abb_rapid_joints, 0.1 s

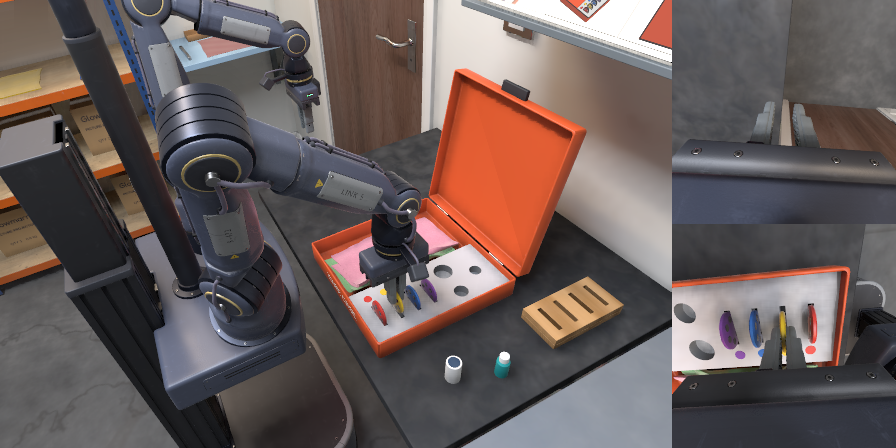R joints 49 1 39 128 -27 50 -83, 304 -292 67, 1 0 -100, -100 0 -1, 5. L joints -31 5 -31 111 -19 65 9, 371 260 142, 0 0 -100, 0 100 0, 22. Torso joints 422. Base. Camera 28 -776 725, 26 71 -65, 90 -43 -10
T_ROB_R: MoveAbsJ [48.9,0.8,38.7,128.5,-26.7,49.9,-82.9], vmax, fine, tool0;
T_ROB_R: g_MoveTo 4.8;
T_ROB_L: MoveAbsJ [-30.9,5.4,-30.8,111.1,-19.2,65.2,8.7], vmax, fine, tool0;
T_ROB_L: g_MoveTo 21.5;
Set_torso [422.0];
Set_base [0.0,0.0,0.0];

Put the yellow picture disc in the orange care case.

T_ROB_R: MoveAbsJ [48.8,2.7,38.3,129.3,-29.1,48.2,-80.8], vmax, fine, tool0;
T_ROB_R: g_MoveTo 0.0;
Set_base [0.1,0.1,0.0];
